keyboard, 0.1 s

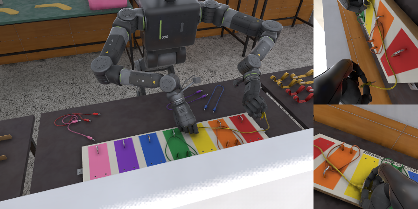R 144 727 690, 33 94 7, 21 0 -98, 0, tips 18 35 106, 19 56 108, 6 43 67, -9 41 59, -21 40 53. L 400 640 677, 56 50 -66, 76 0 65, 1, tips 17 -34 107, 19 -55 108, 7 -45 63, -10 -43 56, -22 -42 51. Base. Camera 748, -1 65 76, 100 1 0

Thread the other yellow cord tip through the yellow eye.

L> x1
